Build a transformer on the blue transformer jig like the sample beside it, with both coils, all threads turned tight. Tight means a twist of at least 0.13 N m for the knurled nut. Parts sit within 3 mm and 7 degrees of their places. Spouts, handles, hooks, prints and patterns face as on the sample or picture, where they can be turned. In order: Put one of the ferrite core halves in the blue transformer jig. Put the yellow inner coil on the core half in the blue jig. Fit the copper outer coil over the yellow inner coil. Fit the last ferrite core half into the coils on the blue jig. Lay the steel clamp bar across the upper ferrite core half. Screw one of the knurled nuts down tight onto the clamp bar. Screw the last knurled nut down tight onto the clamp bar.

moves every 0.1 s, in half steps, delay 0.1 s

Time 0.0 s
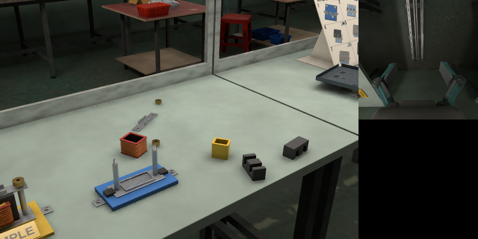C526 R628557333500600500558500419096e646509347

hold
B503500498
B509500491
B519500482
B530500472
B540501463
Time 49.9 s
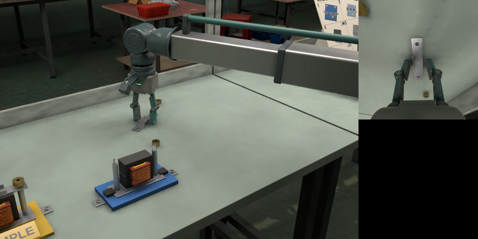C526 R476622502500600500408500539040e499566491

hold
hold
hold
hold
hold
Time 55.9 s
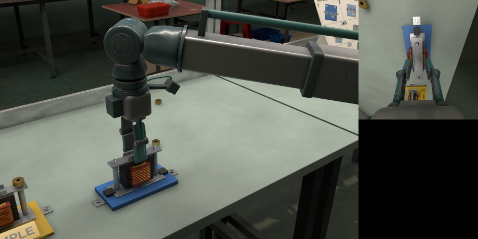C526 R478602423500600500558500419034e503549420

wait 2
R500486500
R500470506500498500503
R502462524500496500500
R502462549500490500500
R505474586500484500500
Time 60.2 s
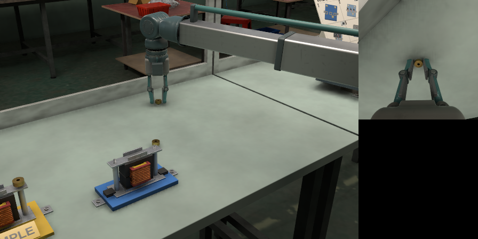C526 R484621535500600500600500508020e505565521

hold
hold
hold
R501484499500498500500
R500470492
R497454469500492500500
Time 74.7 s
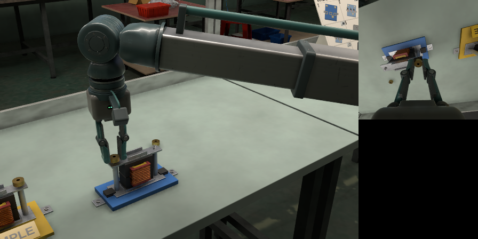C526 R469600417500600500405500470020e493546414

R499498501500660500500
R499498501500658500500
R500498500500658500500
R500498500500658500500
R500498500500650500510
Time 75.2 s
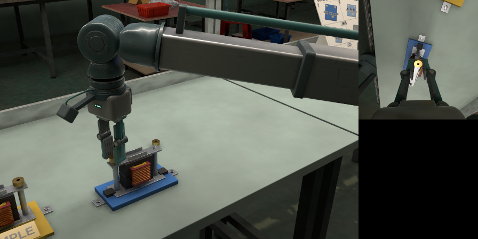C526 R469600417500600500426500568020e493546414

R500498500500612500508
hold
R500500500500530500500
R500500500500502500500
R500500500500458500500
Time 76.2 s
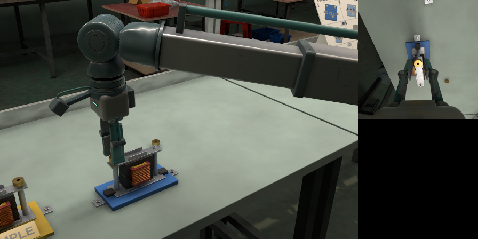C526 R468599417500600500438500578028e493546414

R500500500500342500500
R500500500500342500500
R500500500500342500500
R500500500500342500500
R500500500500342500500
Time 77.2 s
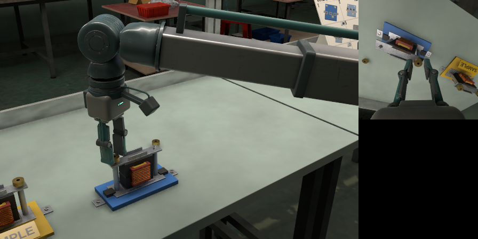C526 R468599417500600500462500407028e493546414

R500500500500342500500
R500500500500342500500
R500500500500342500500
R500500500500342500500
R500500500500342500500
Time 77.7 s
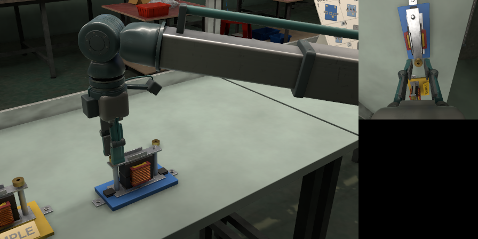C526 R468599417500600500561500421028e493546414

R500500500500342500500
R500500500500342500500
R500500500500342500500
R500500500500342500500
R500500500500340500500
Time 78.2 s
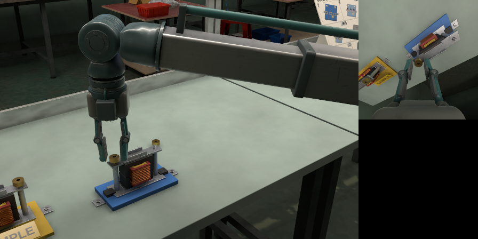C526 R468599417500600500599500513028e493546414

R500502500500340500500
R500502500500348500500
R500502500500388500500
R500500500500434500500
hold
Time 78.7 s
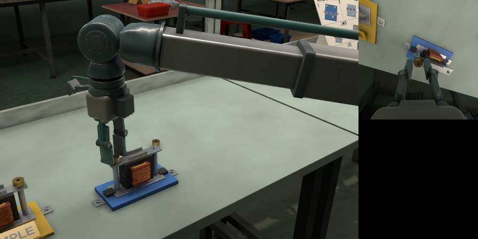C526 R468600417500600500542500591028e493546414

R500500500500490500472
hold
hold
hold
hold
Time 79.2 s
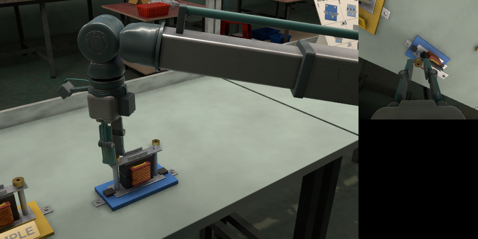C526 R468600417500600500531500595022e493546414

hold
hold
hold
R500500500500546500500
R500500500500594500500
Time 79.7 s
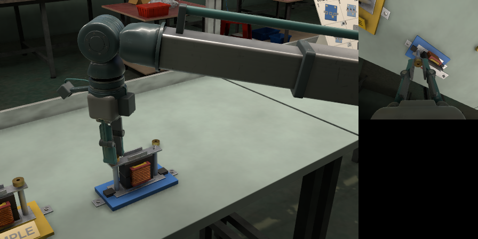C526 R468600417500600500531500595019e493546414

R500500500500634500500
R500500500500650500500
R500500500500654500500
R500500500500656500500
R500500500500658500500
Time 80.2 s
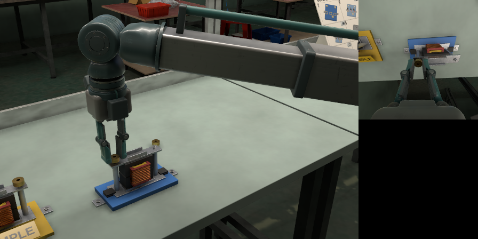C526 R469600417500600500588500548019e493546414

R500500500500658500500
R500500500500658500500
R500500500500658500500
R499500499500658500500
R499500499500658500500
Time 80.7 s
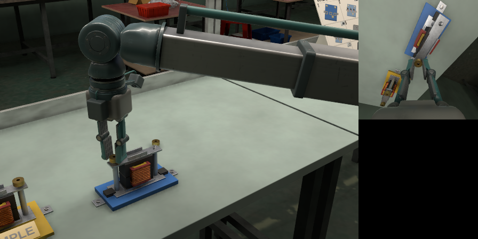C526 R469600417500600500586500449019e493546414

R499500499500658500500
R497500500500660500500
R499500501500660500500
R499498501500660500500
R499498501500658500500
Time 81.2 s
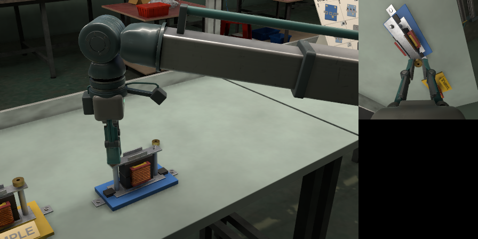C526 R469600417500600500498500400019e493546414

R499498501500658500500
R499498501500658500500
R499498501500658500500
R499498501500658500500
R499498501500658500500
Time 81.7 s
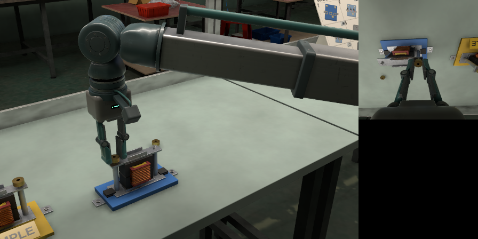C526 R469600417500600500413500451019e493546414

R499498501500658500500
R499498501500658500500
R499498501500660500500
R499498501500660500500
R499498501500660500500
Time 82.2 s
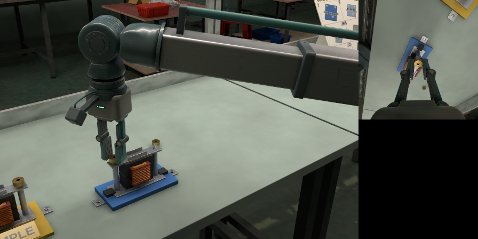C526 R469600417500600500414500551019e493546414

R500498500500650500510
R500498500500612500508
R500498500500566500500
hold
R500500500500502500500
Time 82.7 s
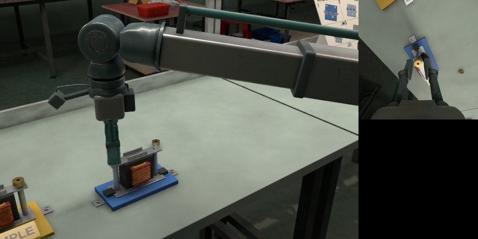C526 R468600417500600500483500599028e493546414

R500500500500456500500
R500500500500410500500
R500500500500372500500
R500500500500352500500
R500500500500344500500
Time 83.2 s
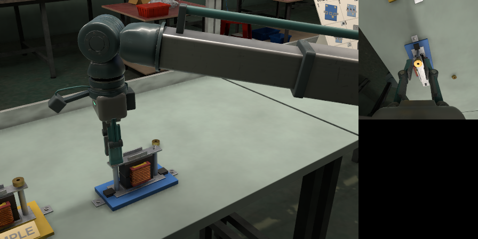C526 R468600417500600500454500589028e493546414

R500500500500342500500
R500500500500342500500
R500500500500342500500
R500500500500342500500
R500500500500342500500
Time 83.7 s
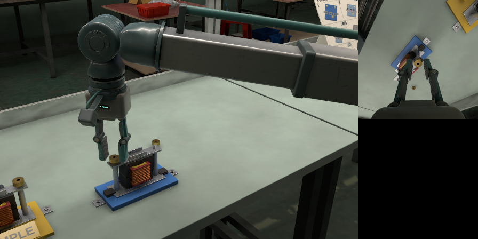C526 R468600417500600500400500506028e493546414

R500500500500342500500
R500500500500342500500
R500500500500342500500
R500500500500342500500
R500500500500342500500
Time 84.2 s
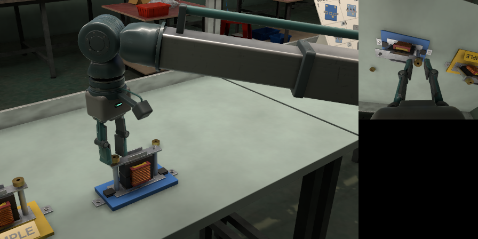C526 R468600417500600500444500417028e493546414

R500500500500342500500
R500500500500342500500
R500500500500340500500
R500500500500340500500
R500500500500342500500
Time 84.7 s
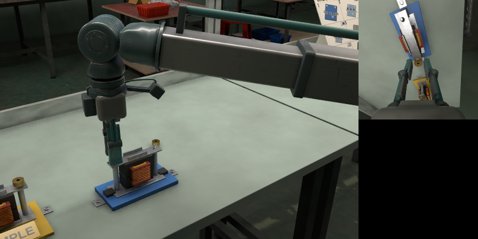C526 R468600417500600500544500410028e493546414

R500500500500342500500
R500500500500342500500
R500500500500342500500
R500500500500342500500
R500500500500342500500
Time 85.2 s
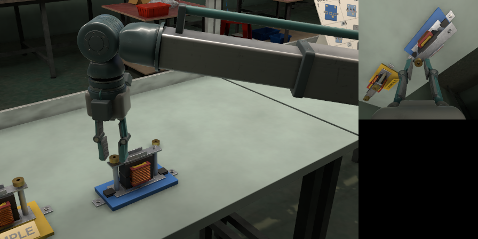C526 R468600417500600500600500493028e493546414

R500500500500342500500
R500500500499342501500
R500502500499348501500
R500502500500388500500
R500502500500432500500
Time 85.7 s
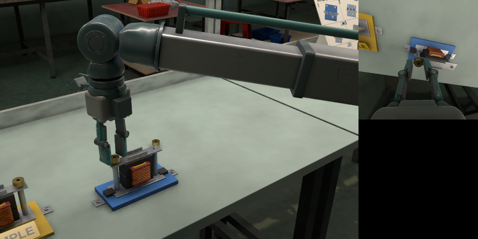C526 R468600417500600500557500582028e493546414

hold
hold
hold
R500500500500500500473
hold
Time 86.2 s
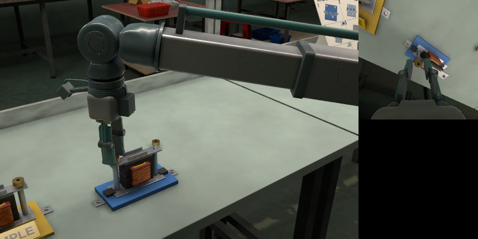C526 R468600417500600500531500595028e493546414

hold
hold
R500500500
hold
hold
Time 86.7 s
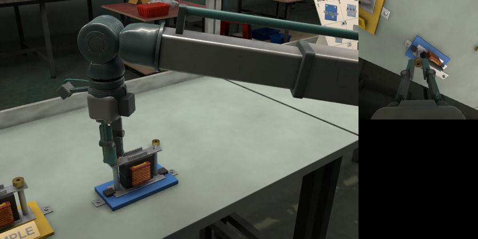C526 R468600417500600500531500595019e493546414

hold
R500500500500546500500
R500500500500594500500
R500500500500632500500
R500500500500650500500
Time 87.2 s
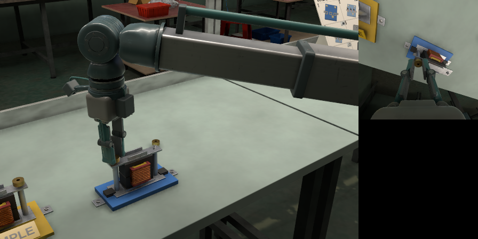C526 R468600417500600500554500584019e493546414

R500500500500654500500
R500500500500658500500
R500500500500658500500
R500500500500658500500
R499500499500658500500
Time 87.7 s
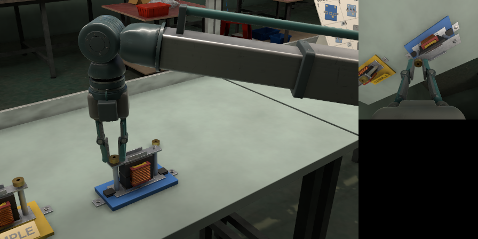C526 R469600417500600500600500498019e493546414

R499500499500658500500
R499500499500658500500
R499500499500658500500
R499500499500658500500
R497500500500660500500
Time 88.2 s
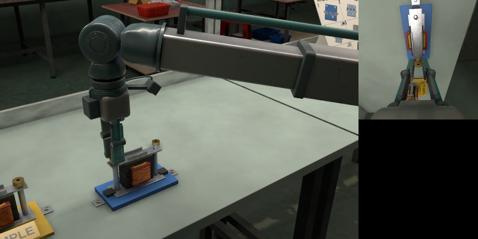C526 R469600417500600500549500413019e493546414

R497500500500660500500
R497500500500658500500
R497500500500658500500
R497500500500658500500
R499500501500658500500
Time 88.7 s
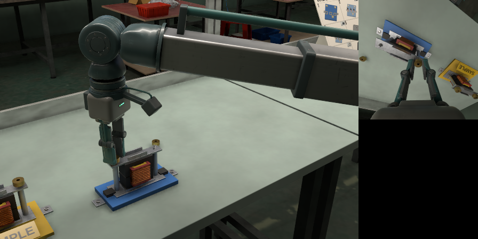C526 R469600417500600500449500414019e493546414

R499500501500658500500
R499498501500658500500
R499498501500660500500
R499498501500660500500
R499498501500658500500
